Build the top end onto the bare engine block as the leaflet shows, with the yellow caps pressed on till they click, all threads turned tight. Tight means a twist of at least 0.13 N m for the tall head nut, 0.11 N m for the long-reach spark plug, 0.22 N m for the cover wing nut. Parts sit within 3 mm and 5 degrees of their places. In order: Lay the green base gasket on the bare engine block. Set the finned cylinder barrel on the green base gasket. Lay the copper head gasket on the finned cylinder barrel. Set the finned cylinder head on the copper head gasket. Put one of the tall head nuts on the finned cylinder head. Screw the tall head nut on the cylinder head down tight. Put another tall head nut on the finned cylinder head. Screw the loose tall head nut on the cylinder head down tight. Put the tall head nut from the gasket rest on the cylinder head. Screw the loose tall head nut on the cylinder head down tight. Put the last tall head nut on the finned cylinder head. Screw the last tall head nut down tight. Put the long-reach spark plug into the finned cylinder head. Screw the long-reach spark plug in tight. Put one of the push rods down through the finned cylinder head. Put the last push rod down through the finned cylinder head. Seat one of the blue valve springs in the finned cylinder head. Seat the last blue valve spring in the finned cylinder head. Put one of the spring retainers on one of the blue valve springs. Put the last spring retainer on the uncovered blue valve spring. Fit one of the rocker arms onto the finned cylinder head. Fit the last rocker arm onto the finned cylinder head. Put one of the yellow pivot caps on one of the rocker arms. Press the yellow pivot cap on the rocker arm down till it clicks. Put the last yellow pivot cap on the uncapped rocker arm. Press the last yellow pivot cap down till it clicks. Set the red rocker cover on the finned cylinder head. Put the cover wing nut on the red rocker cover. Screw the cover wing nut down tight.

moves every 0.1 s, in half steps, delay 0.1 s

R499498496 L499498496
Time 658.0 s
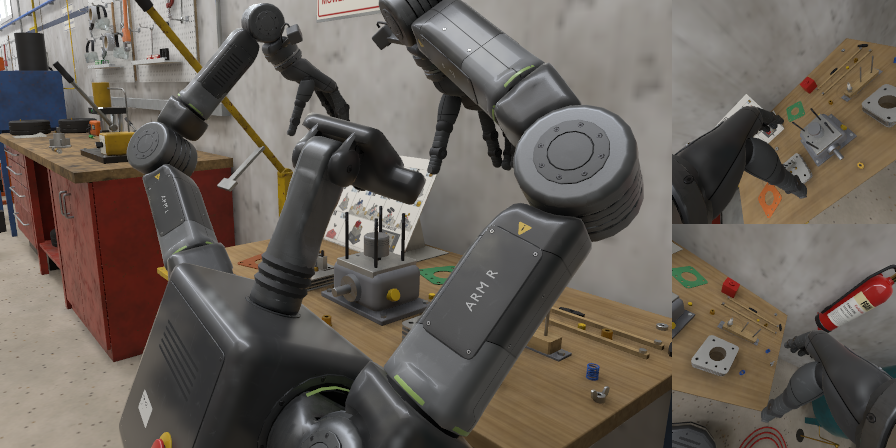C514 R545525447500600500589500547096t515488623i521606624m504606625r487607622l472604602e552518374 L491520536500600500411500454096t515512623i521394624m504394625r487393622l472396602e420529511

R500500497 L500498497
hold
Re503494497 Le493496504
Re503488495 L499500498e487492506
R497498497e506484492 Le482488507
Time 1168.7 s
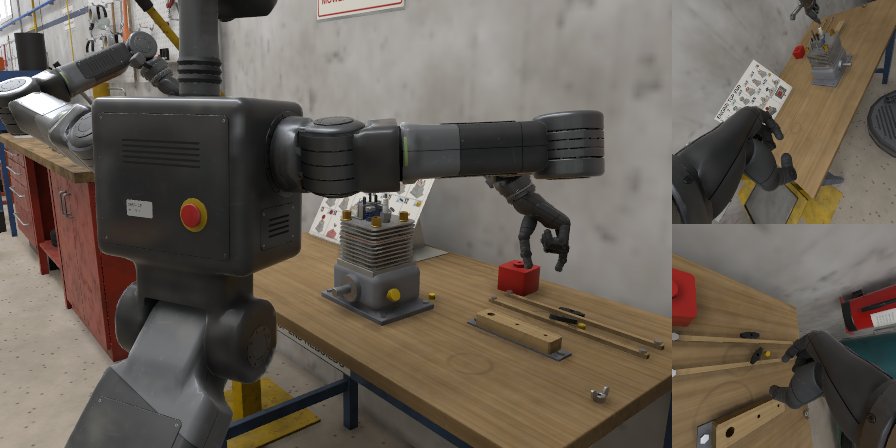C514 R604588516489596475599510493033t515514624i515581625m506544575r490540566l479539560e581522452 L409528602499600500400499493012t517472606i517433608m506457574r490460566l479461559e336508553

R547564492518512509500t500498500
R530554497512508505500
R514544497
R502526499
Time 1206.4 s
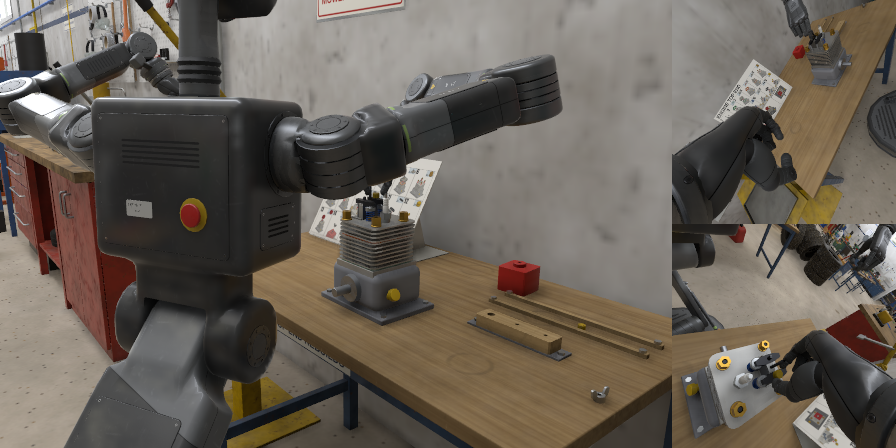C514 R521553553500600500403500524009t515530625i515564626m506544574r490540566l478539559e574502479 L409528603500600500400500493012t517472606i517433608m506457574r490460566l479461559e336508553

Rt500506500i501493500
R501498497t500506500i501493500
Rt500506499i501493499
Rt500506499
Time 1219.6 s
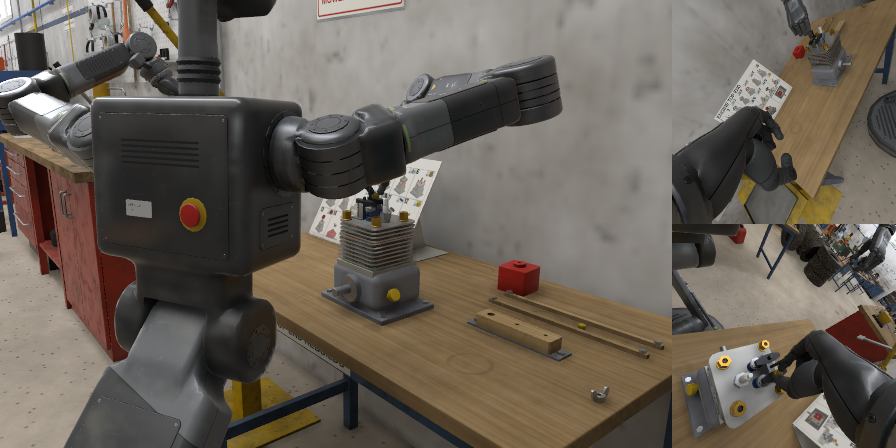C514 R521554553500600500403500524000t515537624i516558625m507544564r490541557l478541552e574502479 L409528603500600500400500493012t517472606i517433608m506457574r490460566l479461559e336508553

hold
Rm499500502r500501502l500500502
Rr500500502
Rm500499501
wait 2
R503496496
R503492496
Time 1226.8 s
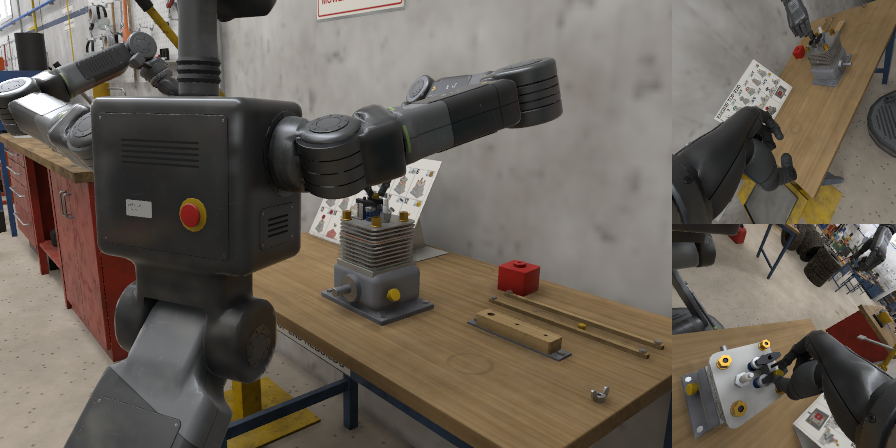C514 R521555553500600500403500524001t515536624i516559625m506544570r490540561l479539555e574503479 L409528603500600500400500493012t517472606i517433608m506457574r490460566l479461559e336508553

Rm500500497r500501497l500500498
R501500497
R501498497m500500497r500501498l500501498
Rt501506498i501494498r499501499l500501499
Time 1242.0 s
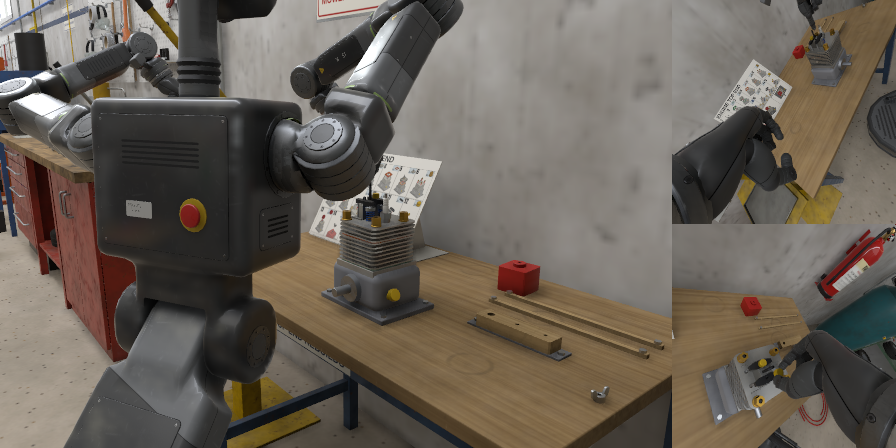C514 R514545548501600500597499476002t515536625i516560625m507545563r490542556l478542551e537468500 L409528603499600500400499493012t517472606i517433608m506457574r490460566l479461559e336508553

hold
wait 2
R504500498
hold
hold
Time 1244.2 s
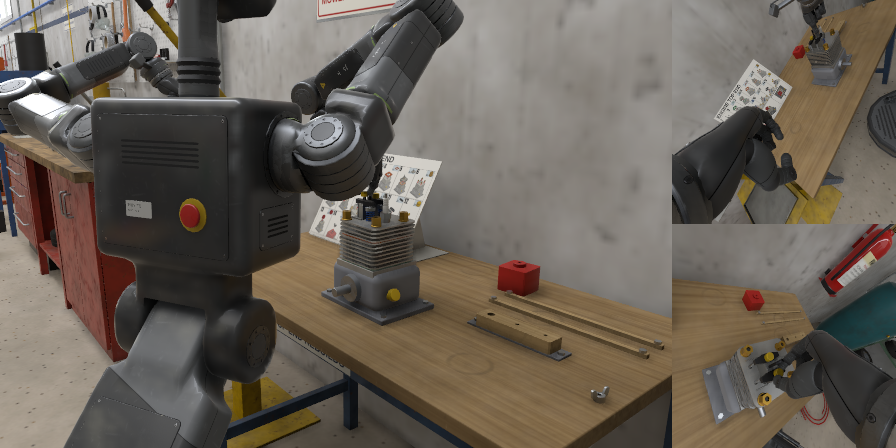C514 R514553548500600500597500476002t515536625i516560625m507545563r490542556l478542551e538471503 L409528603500600500400500493012t517472606i517433608m506457574r490460566l479461559e336508553

hold
hold
hold
Rt500507498i501492498r500501500
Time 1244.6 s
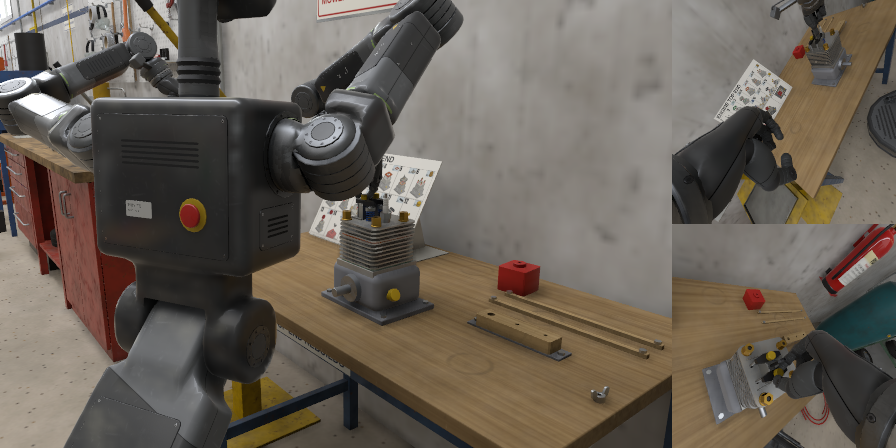C514 R514555548500600499597500476002t515536625i516560625m507545563r490542556l478542551e538472504 L409528603500600500400500493012t517472606i517433608m506457574r490460566l479461559e336508553

Rt500502499i500497499r500501500
Rt500499500i500501500r500499500
Rt500499500i500501500r500499500
Rt500498500i500502500
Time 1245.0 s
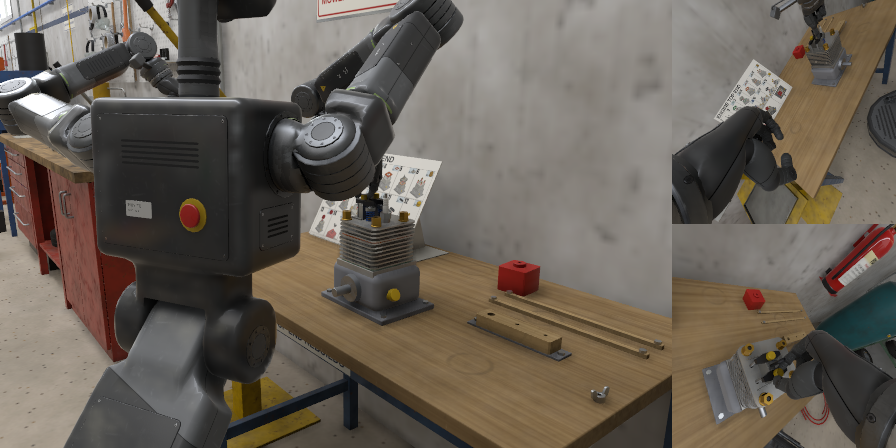C514 R514555548500600499597500476004t515534625i515561626m507545563r490543556l478542551e538472504 L409528603500600500400500493012t517472606i517433608m506457574r490460566l479461559e336508553

Rt500498500i500502500
Rt500497500i500503500
Rt500496500i500501500m500500502r500499502l500499501
Rt500497500m500499506r500499506l501498505
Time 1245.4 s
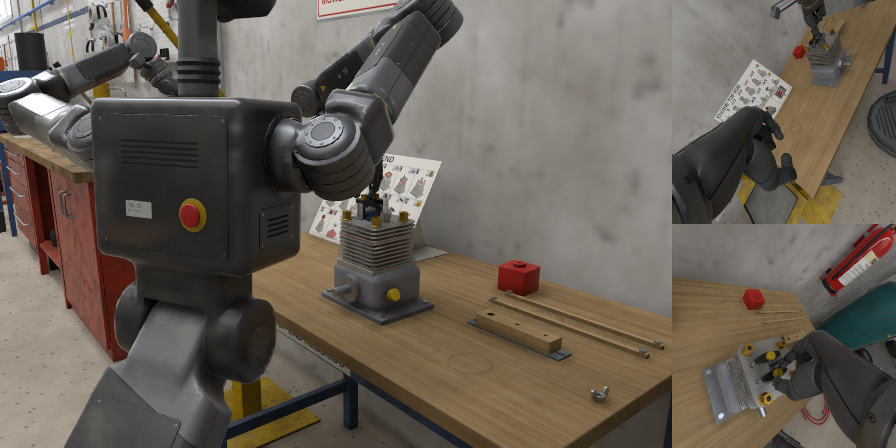C514 R514554547500600499597500476007t515532625i515564626m507545563r490542556l478542551e538472504 L409528603500600500400500493012t517472606i517433608m506457574r490460566l479461559e336508553

Rt500499500m500499504r500499506l500499504
Rm500499507l501498504
Rr500500502l501498503
Rm499500505r500500502l501499503
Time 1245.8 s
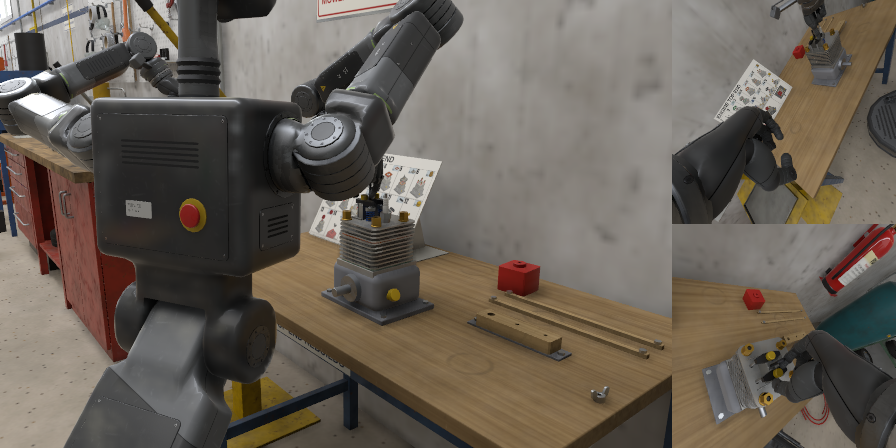C514 R514554548500600500597500476009t515530625i515564626m507544568r490541562l478540555e538472504 L409528603500600500400500493012t517472606i517433608m506457574r490460566l479461559e336508553

Rr500500502l500500503
Rm500500502r500500502
Rm500500501r500500502
R502492499
R502482499
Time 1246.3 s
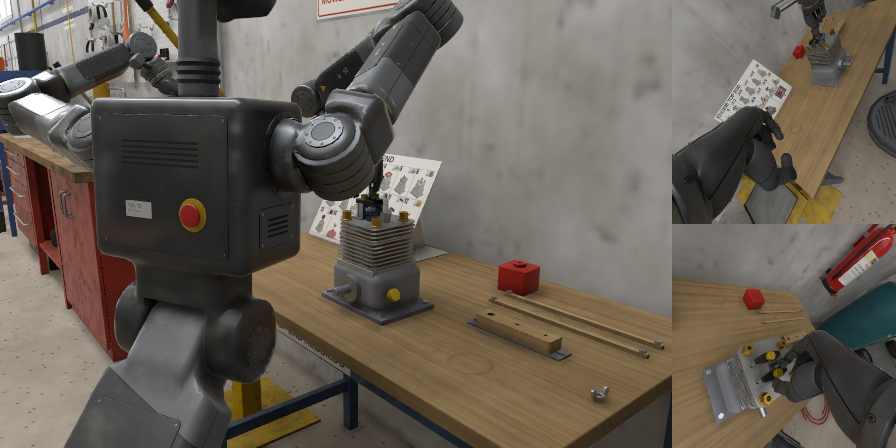C514 R514554548500600500597500476009t515530625i516564626m506544574r490540565l479539559e538472504 L409528603500600500400500493012t517472606i517433608m506457574r490460566l479461559e336508553

R502478499t500506500i500494500
hold
Rt500506500i501494500
Rt500506500i501494500
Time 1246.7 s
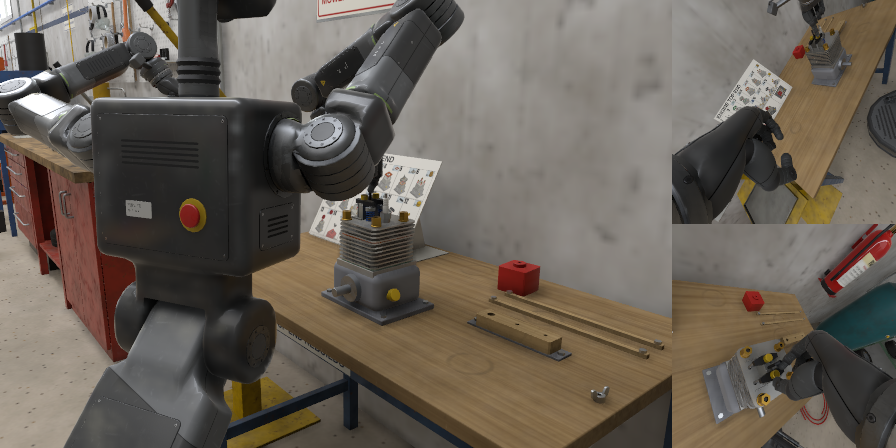C514 R514551548499600500597500476003t515534625i516560626m506544574r490541566l479539559e538471502 L409528603500600500400500493012t517472606i517433608m506457574r490460566l479461559e336508553

Rt500505500i501494500
R501498497t500506499i501494499
R501502497i500495499
R501510497t500508497i501491497m500500498r500500498l500500499
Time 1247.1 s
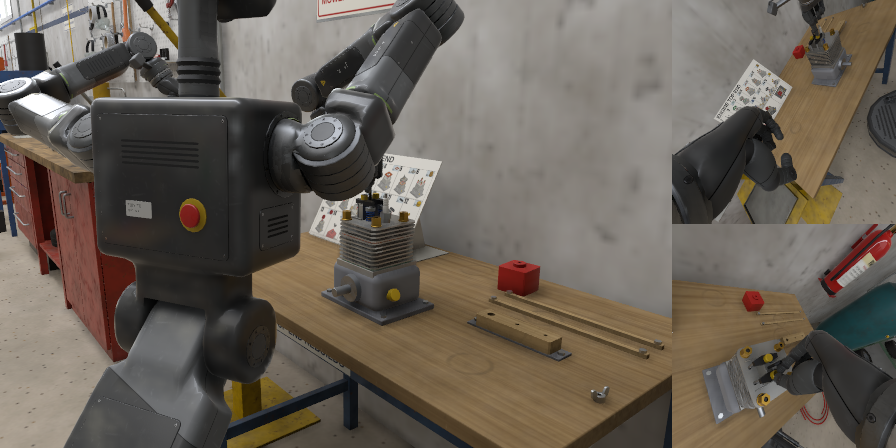C514 R514552548500600499597500476000t515540625i517554626m506544574r490541566l479539559e538471502 L409528603500600500400500493012t517472606i517433608m506457574r490460566l479461559e336508553

R502516499t500506498i501493498m500500497r500500497l501500497
R502516499t500504499i501495499m500500497
R499516498t501506499i501493498m500500497r500500497l501500497
R499520498t501509497i501491496m500500497r500500497
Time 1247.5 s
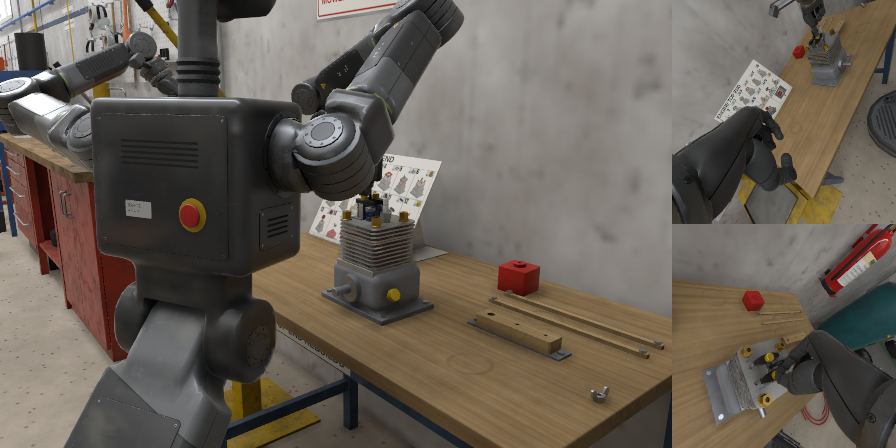C514 R514553548500600500597500476000t515542624i517552626m506544571r490540563l479539557e538472503 L409528602500600500400500493012t517472606i517433608m506457574r490460566l479461559e336508553

R502522499t501511497i502489496m500500497l500501498
R502524499t501511496i502487495m500500497r500500497l500501498
R502526499m500500497l500501498
R502528499
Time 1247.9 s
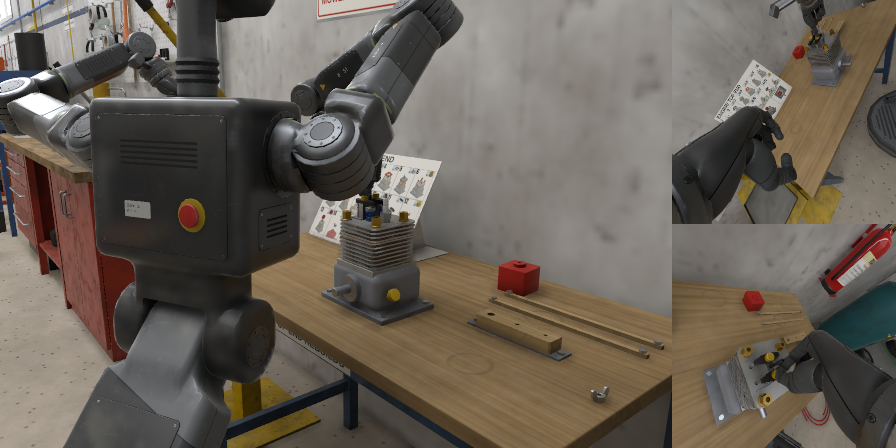C514 R514553548500600500597500476000t515543624i516553626m506544568r490540560l479540554e538472503 L409528602500600500400500493012t517472606i517433608m506457574r490460566l479461559e336508553

R502530499m500500497r500501498l500501498
hold
R500532500
Rm500501499r499501499l500501499
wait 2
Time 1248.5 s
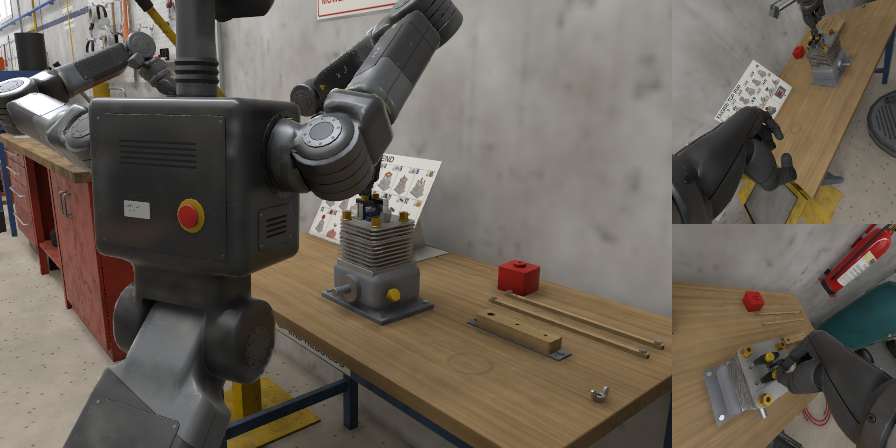C514 R514554548501600501597499476000t515543624i516553626m506545563r490542557l478542551e538472504 L409528602500600500400500493012t517472606i517433608m506457574r490460566l479461559e336508553

R502518499t502511496r500501499e494500505
R502504499
R500494500t501505498i501492497m500500502r500500501l501499501
R500486500t501495499i500503499m500499507r500498506l501497503
R500484500t501488500i499510499m500500508r500498505l501498507
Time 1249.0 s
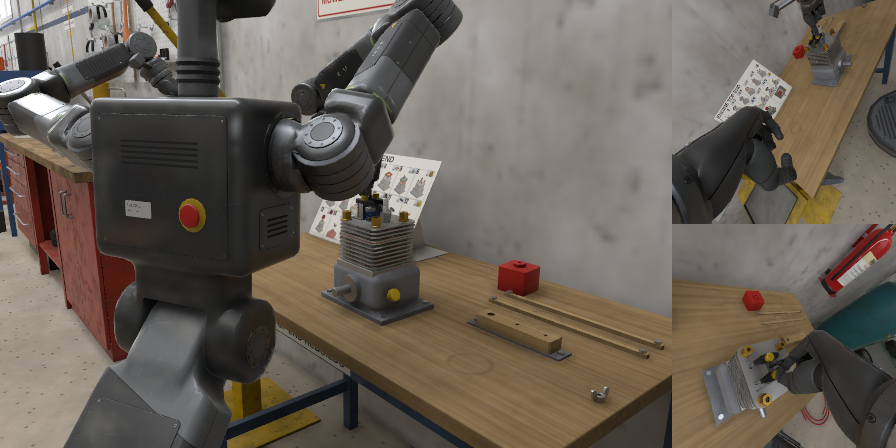C514 R514553548500600499597500476000t515542624i516552626m506545564r490542557l479541552e537471503 L409528603499600500400499493012t517472606i517433608m506457574r490460566l479461559e336508553

R501492497i498512500m500500504r500499507
R501510497t500492501m500500502l500500504
R501522497t499503501i500498501m500499504r500500504l500500503
R501518497
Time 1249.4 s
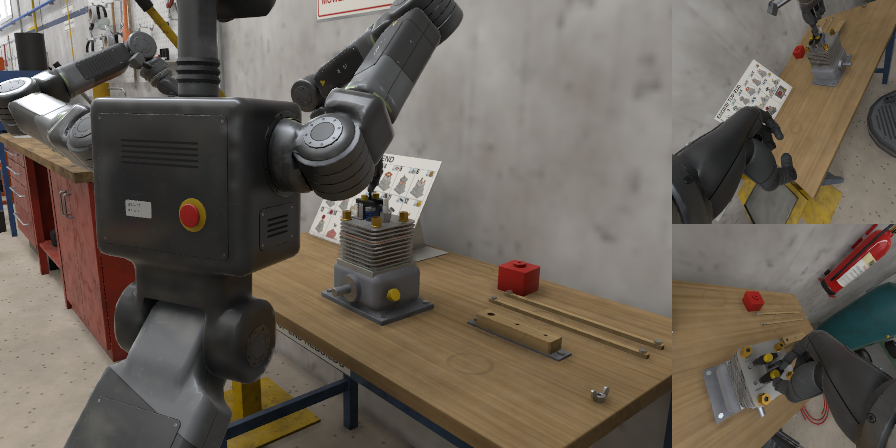C514 R514553548500600500597500476008t515531624i515563625m506544571r490540565l479539558e538471503 L409528603500600500400500493012t517472606i517433608m506457574r490460566l479461559e336508553

Rt500507500i501494500
R501500497t500507499i500498499
Rt501505498i501493498r500500499l500500499
Rt501509497i502488497m500500497r500500497l500500498
Rt501512496i502485495l501500497
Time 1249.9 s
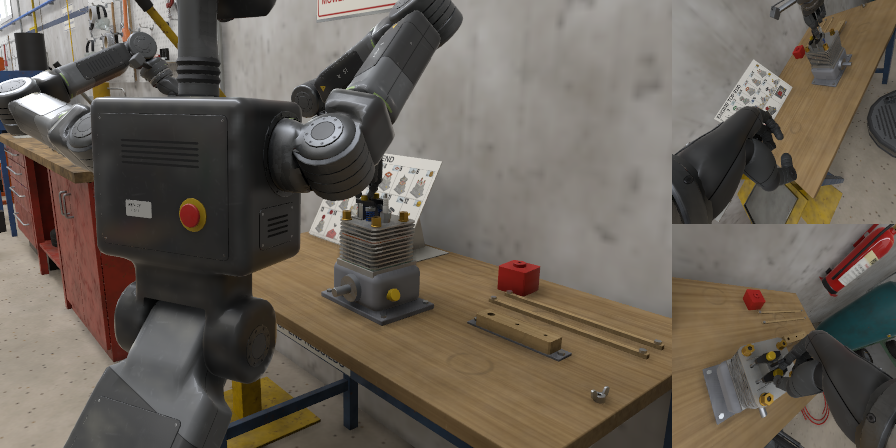C514 R514554548500600500597500476001t515536625i515561626m506544575r490540566l479539560e538472504 L409528603500600500400500493012t517472606i517433608m506457574r490460566l479461559e336508553

Rm500500497r500500497
Rt501511496m500500497r500500497l501501497
Rt501508498i502492498m500500497r500500497
Ri501492498m500500497r500500497l500500498
